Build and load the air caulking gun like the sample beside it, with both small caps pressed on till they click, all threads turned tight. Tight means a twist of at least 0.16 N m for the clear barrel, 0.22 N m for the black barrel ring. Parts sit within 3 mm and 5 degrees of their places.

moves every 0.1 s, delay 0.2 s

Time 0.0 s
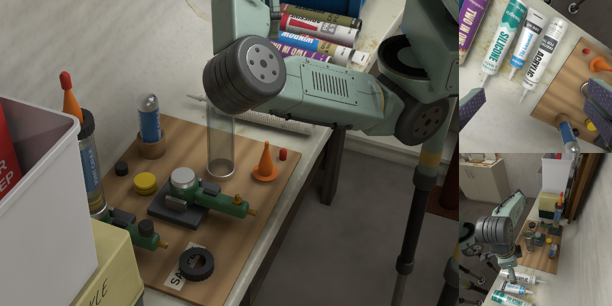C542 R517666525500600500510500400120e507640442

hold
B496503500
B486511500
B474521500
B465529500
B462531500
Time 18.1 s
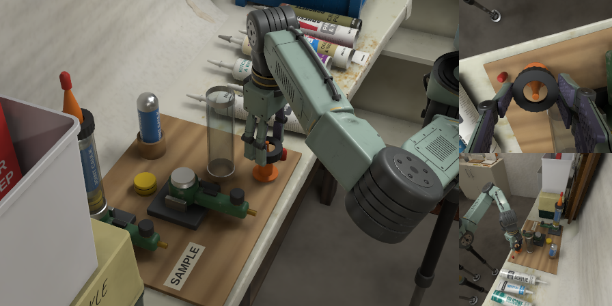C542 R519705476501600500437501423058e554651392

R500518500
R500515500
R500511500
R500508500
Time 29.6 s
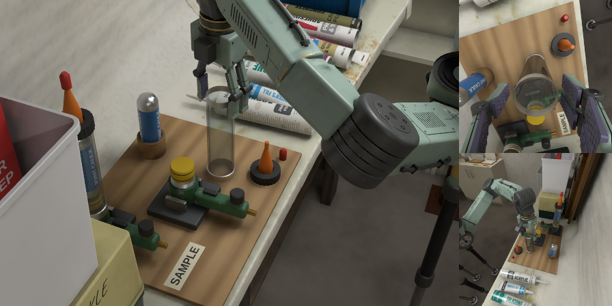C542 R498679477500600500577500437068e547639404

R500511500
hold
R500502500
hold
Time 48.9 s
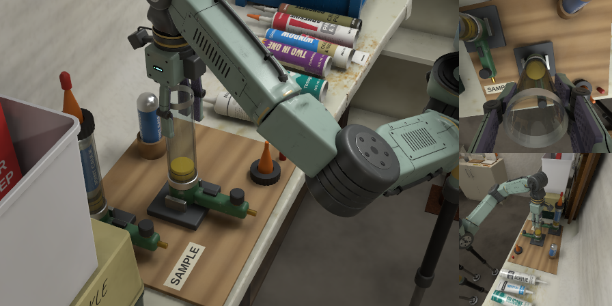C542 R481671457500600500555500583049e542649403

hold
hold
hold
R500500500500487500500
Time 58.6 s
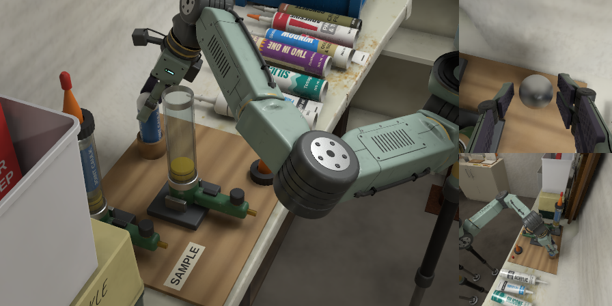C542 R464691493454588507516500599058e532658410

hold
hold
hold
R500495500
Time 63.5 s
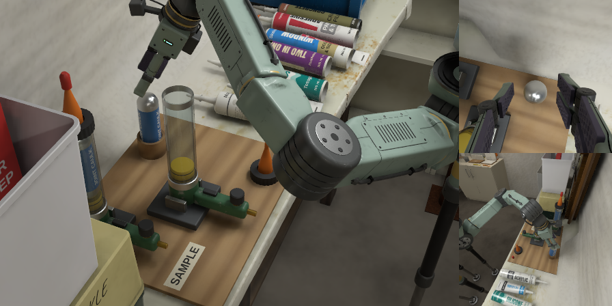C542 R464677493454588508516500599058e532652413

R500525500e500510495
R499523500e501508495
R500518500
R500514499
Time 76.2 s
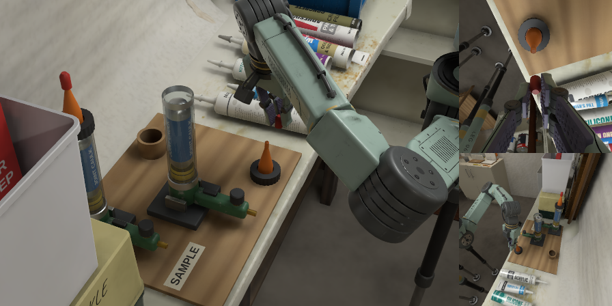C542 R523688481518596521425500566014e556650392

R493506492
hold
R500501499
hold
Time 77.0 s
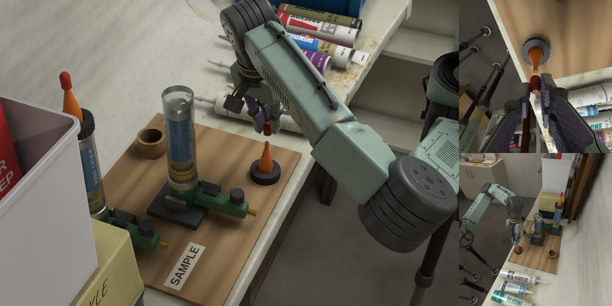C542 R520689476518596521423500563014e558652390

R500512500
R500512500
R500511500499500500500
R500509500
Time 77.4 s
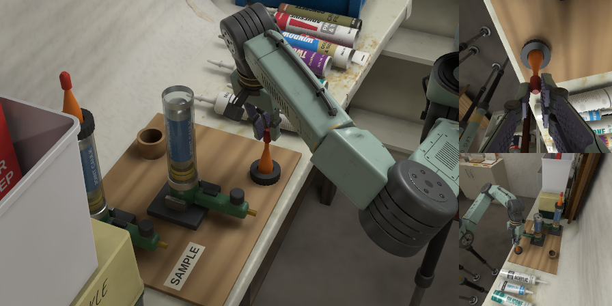C542 R520694476518596522423500563014e558654389

R500507500
hold
hold
R500504500
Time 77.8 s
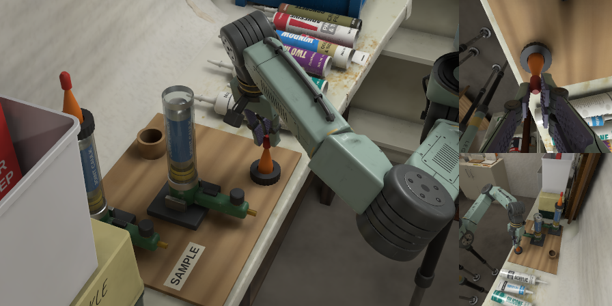C542 R520697476517596521423500564014e557654389

R500506501
R500508501
R500511500e501501499
R500512500
R500513500
hold
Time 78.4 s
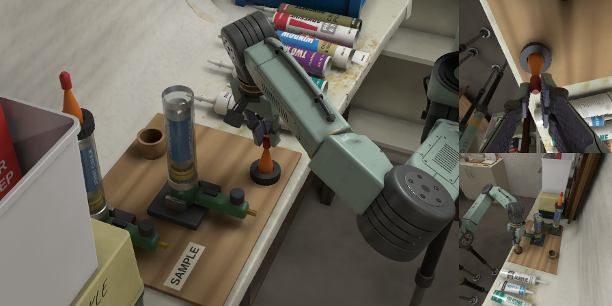C542 R520697476517596521423500563014e558654389

R500512500
hold
hold
R500507500
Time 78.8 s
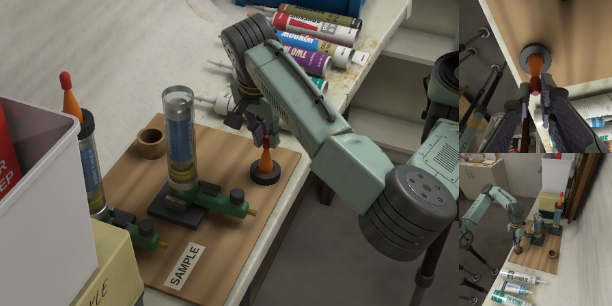C542 R520698477517596521423500563013e558655389

R500504499
R500499499
R500495499500500500500
R500491500
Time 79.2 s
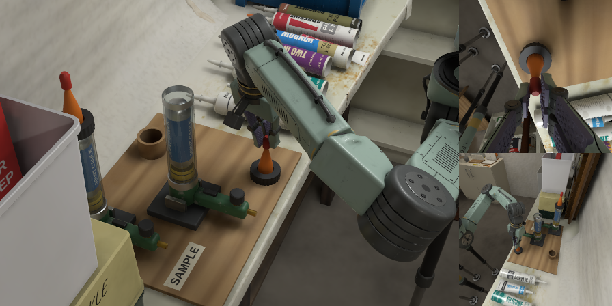C542 R520698476517596521423500563013e558655389

R500490500
R500493500
hold
hold
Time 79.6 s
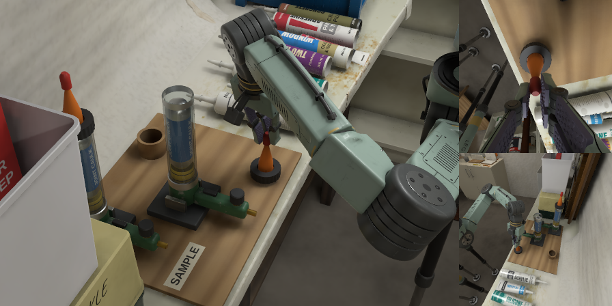C542 R520695476517596521423500563013e558654389

hold
R500490500500497500500e504491501
R500479500500493500500e507485502
R500464500500487500500e511477503
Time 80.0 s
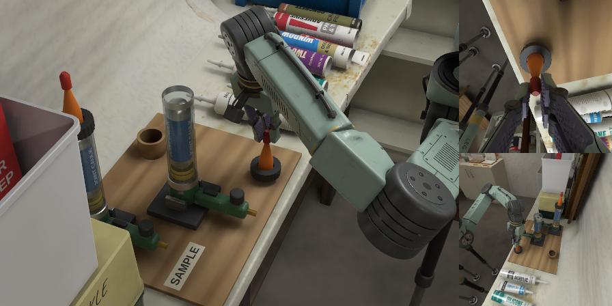C542 R520693476517596521422500562013e558652389

R499452501500481500500e508480504
R498442501500475500500e503485505
R495436501500469500500e499486508
R486436501500465499500e496482512
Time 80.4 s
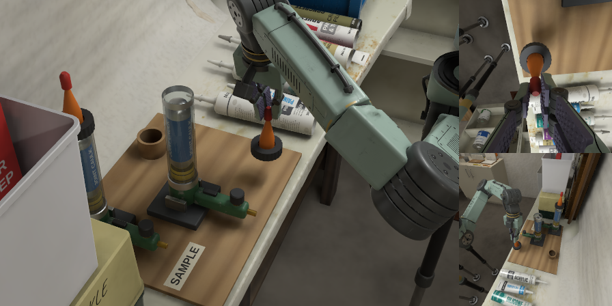C542 R519674477511596525409500541013e561645391

R476440502501464499500e492477518
R462446502501462500500e485478522
R453455500500462500500e482480525
R448459492500462500500e480484526
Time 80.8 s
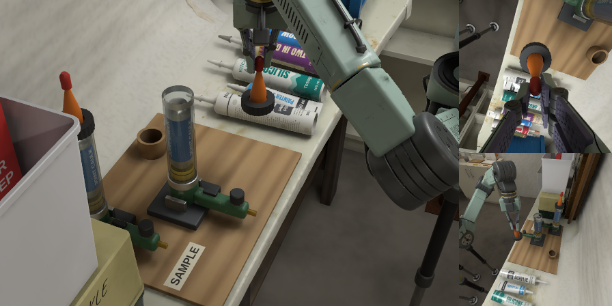C542 R510649477498596527400500491013e558636397

R450464483500464501500e488483523
R457466472500467501500
R464470464499471501500
R472482464499477501500
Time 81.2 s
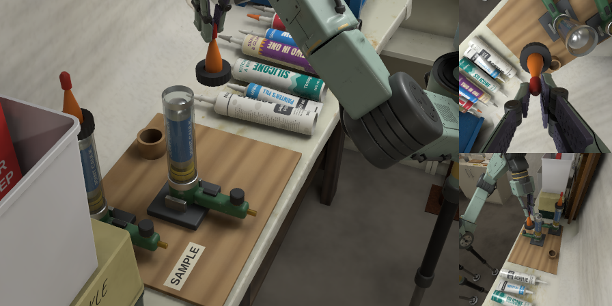C542 R490633470485596523418501443013e553628407

R478495469499483501500
R486507479499490501500
R493512490500495501500
R498510497500498500500
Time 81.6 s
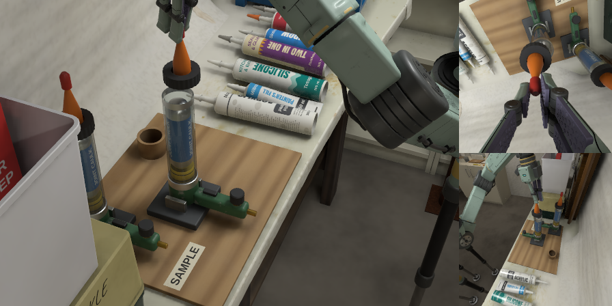C542 R481629458479596518435500424013e554626409

R499504500500499500500
R500501500
hold
hold
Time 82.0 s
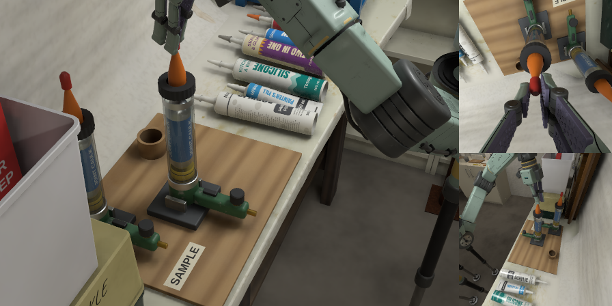C542 R481632457479596517437500423013e555627407

R500503500499500499500
R499507501
R499510501
R500510500
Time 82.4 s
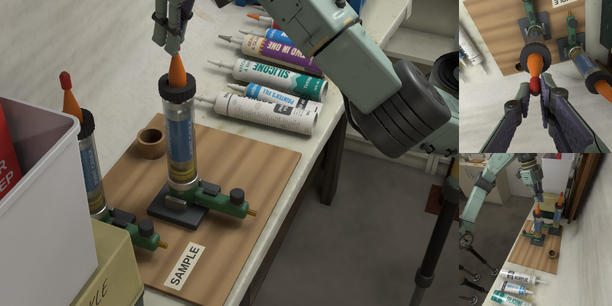C542 R481633457479596517437500423013e554628407

R500508499
R500506500
hold
hold
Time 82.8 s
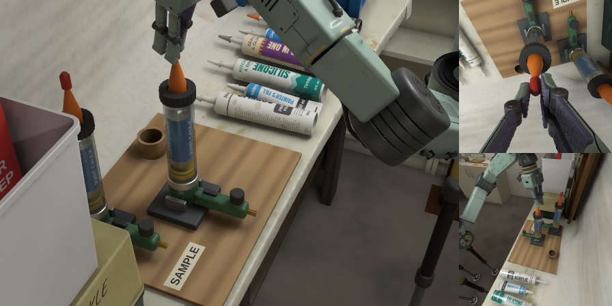C542 R480637457479596517437500423013e554630405

hold
R500501500500500499520
hold
hold
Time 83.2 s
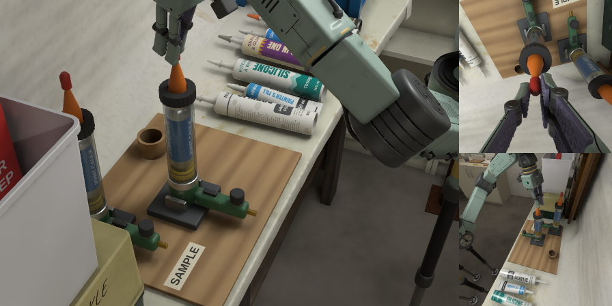C542 R481637457479596517437500423013e554630405

hold
hold
hold
R500502500501492498540
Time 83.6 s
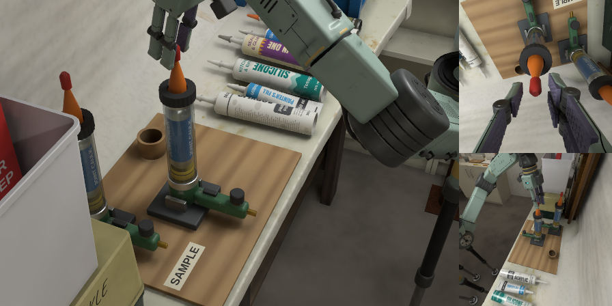C542 R481637457480597517437500423033e554630405

R500506499502479495540
R500509499504465491540e496501502
R501511500504456489535e495500504
R500513500504451489500e493502504
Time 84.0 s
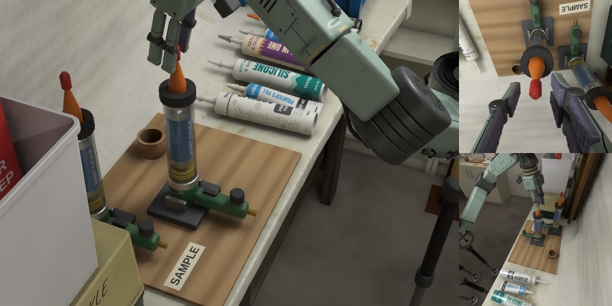C542 R481639457482597514460506408049e554629406

R501512500503450490500
R501512499502449490500e495500504
R501511499501448491500e496498505
R500513499501447491500e493502504
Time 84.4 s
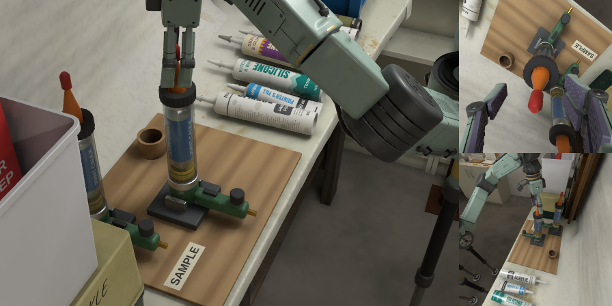C542 R481644457489599508531511406075e552629408

R500512500500448492500e496499505
R501513499499448493500e494502504
R501512500497447494500e496500505
R501513500498447496500
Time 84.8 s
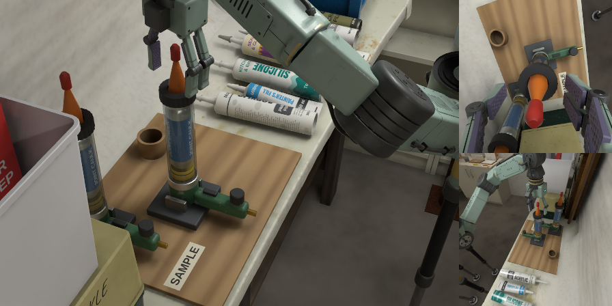C542 R481649457497600503588504453075e550629410

R500512500499448498500
R500510499500453499500e504498498
R500507500500464500500e501501497
R500506500500476500500e501502497
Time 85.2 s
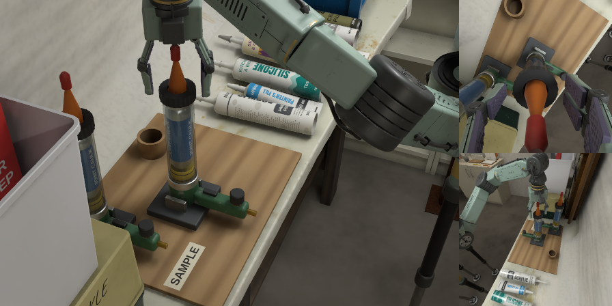C542 R481654457500600500597500524075e551627410

R500503500500489500500
hold
hold
hold
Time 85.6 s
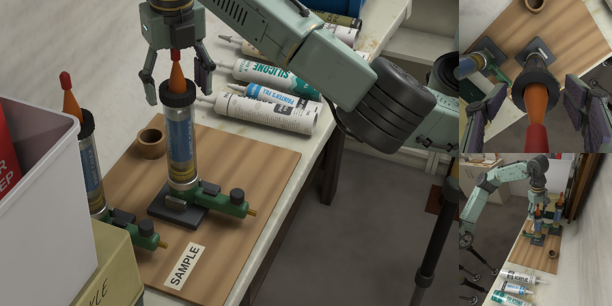C542 R481656457500600500589500545076e551628410

R500499500500500500479
hold
R500500500
hold
hold
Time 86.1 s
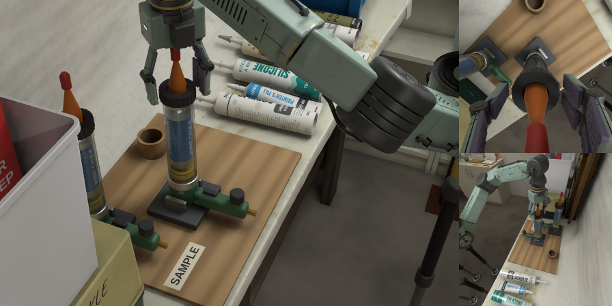C542 R481656457500600500589500545067e551628410

hold
hold
R500500500500500500495
R500500500500513500500
R500500500500536500500
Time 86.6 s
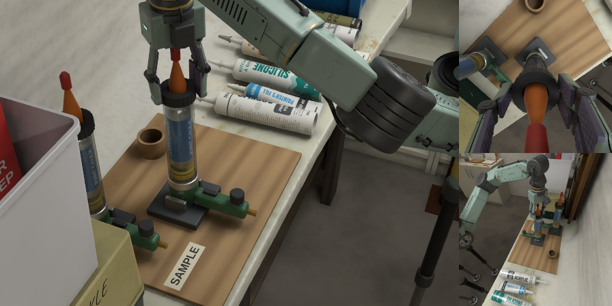C542 R481656457500600500589500545058e551628410

R500500500500554500500e489518495
R500500500500560500500
R500501500500559500500e491515497
R500501500500561500500e494510498
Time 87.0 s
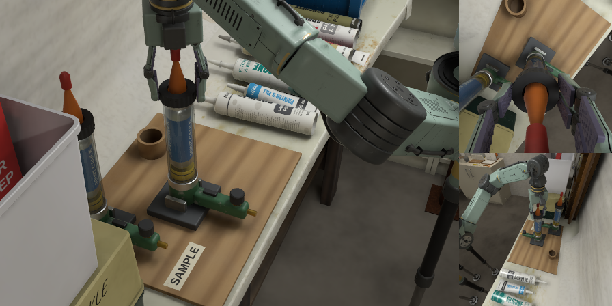C542 R481656457500600500600500493058e546634408

R500501500500561500500e498504499
R500501500500561500500e500501499
R500501500500560500500e501500499
R500501500500560500500e500501499
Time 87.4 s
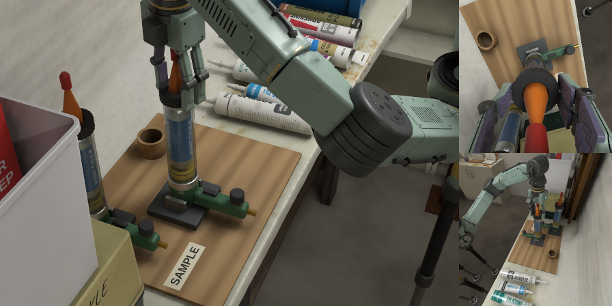C542 R481656457500600500558500419058e545636408

R500501500500560500500e500501500
R500501500500560500500e500501500
R500501500500560500500e500501500
R500501500500561500500e500500499
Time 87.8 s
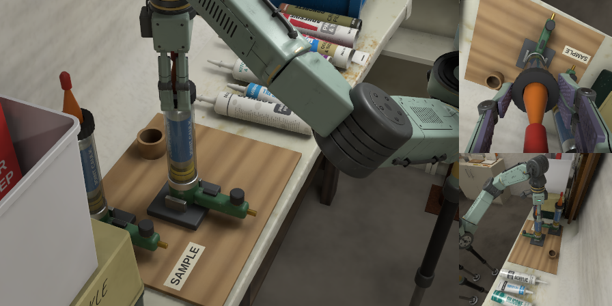C542 R481656457500600500477500403058e545637408

R500501500500561500500e500500499
R500501500500561500500e500500500
R500501500500561500500e500501500
R500501500500560500500e500500500
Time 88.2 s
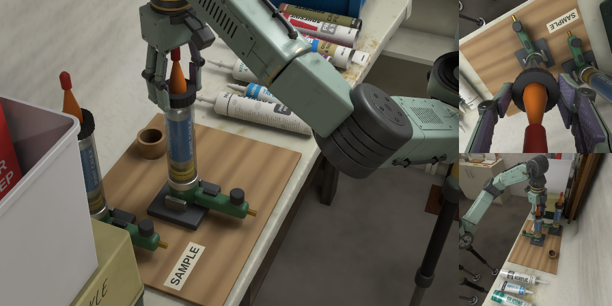C542 R481656457500600500411500455058e545637408

R500501500500561500500e500500500
R500501500500561500500e500500500
R500501500500560500500e500500500
R500501500500560500500e500500500
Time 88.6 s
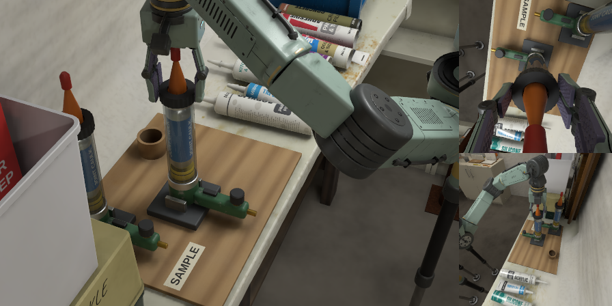C542 R481656457500600500404500528058e545637408

R500501500500561500500e500500500
R500501500500561500500e500500500
R500501500500560500500e500500499
R500501500500560500500e500500499
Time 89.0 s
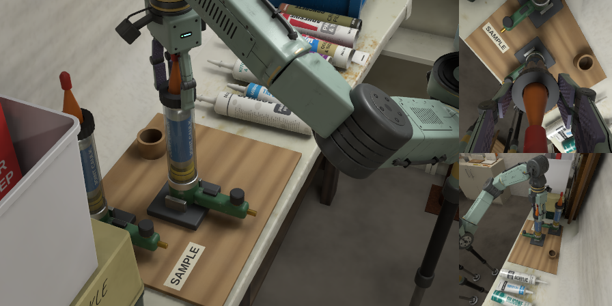C542 R481656457500600500470500595058e545637408

R500501500500547500500e500500500
R500501500500525500500
hold
hold
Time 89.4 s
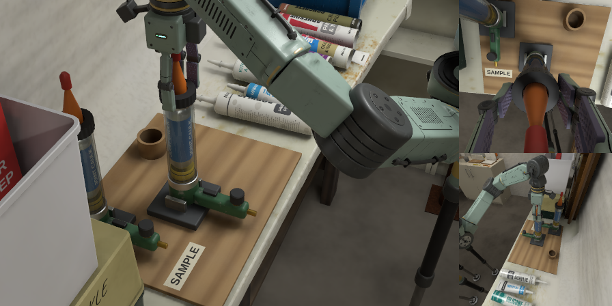C542 R481656457500600500541500591058e545637408

R500501500500500500511
hold
hold
hold
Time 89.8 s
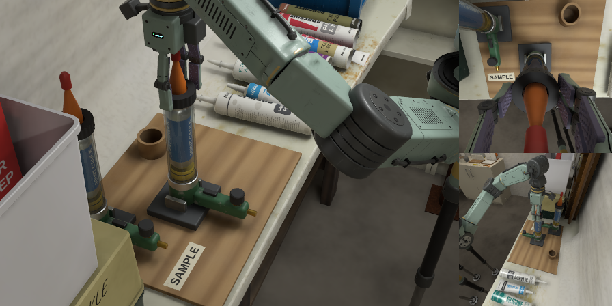C542 R481656457500600500544500590060e544637408

R500500500500496500500
R500500500500477500500e506492500
R500499500500456500500
R501499500500444500500e513482502
